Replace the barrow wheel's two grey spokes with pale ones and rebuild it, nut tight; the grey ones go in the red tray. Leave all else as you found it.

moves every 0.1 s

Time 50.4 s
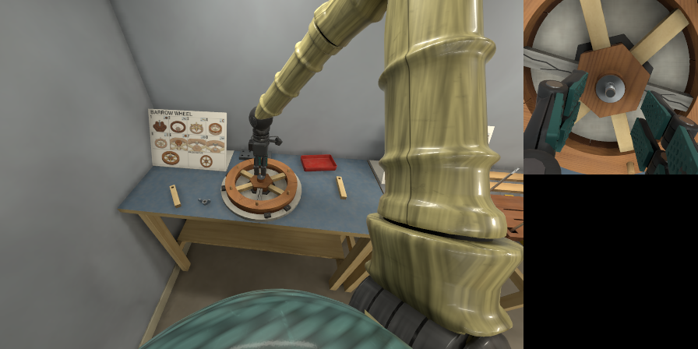C543 R497633405500600500488500401056e552484347 E476543

hold
hold
hold
R499511500
R499521500
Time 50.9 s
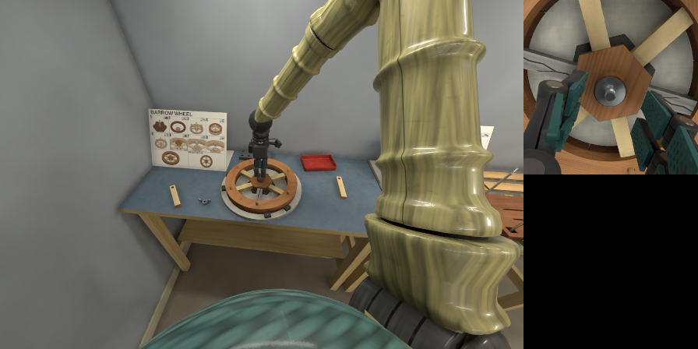C543 R497636405500600500488500401056e550485349 E476543

R500525500
R500522500
R500518499
R500513500
R500508500
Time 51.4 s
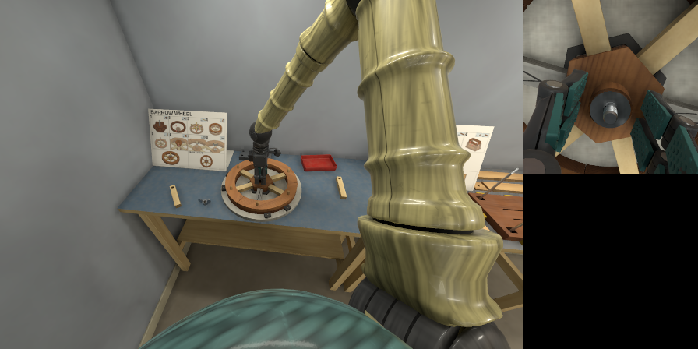C543 R497646405500600500488500401056e545491354 E476543

hold
hold
R499499499500500500460
R499500500500500500460
R500500500500500500460
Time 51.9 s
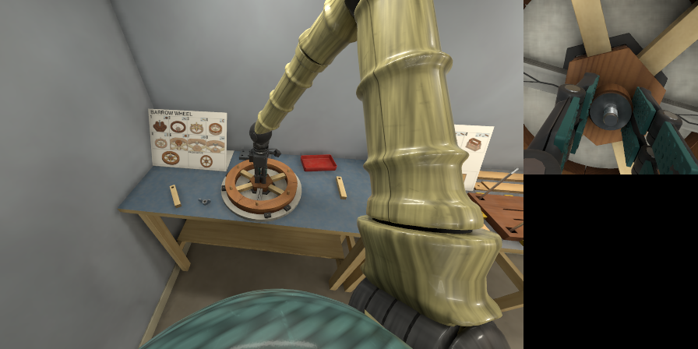C543 R497647405500600500488500401035e545491354 E476543

R500500500500500500490
R500500500500500500490
R500500500500500500490
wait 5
R499490499
R499478499
R500462500
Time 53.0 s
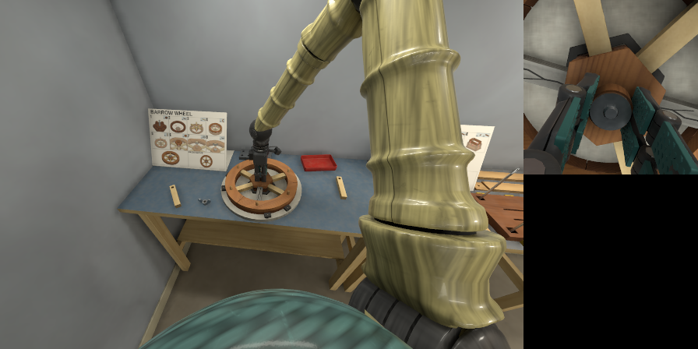C543 R497642405500600500488500401034e547488352 E476543

R499453500e522479479
R493454501
R484463502
R464477506
R447488509
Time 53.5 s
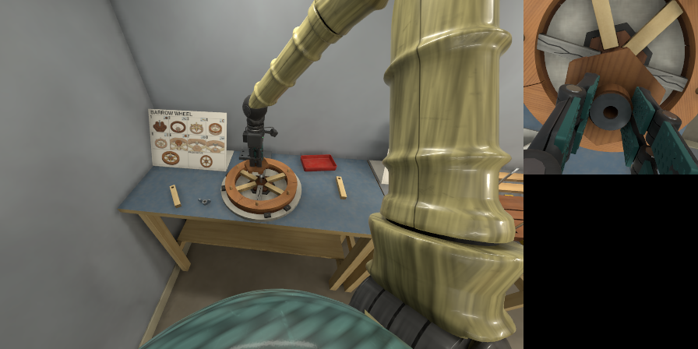C543 R489622406500600500488500401034e549480344 E476543

R438497511
R437501510
R437504510
R437506510
R438510510
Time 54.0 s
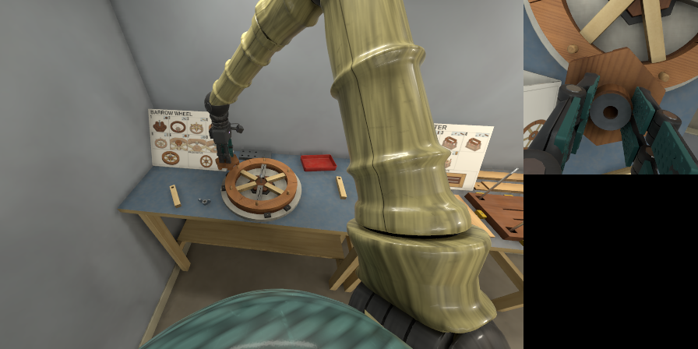C543 R455622412501600499488499401034e524489350 E476543

R439514510
R443522510e457532513
R448532509e460536513
R464545506e466538514
R480553503e475535513
